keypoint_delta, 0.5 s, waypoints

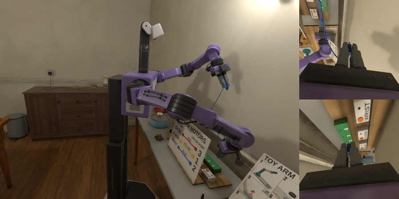R 413 507 743, -9 84 54, -98 2 -19, 11. L 451 156 914, 39 87 -30, 92 -34 22, 11. Base. Camera 1442, 2 28 96, 100 -6 0

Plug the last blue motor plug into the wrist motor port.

R474548463476498500498497501 L523655509456519501475506505 B500500500
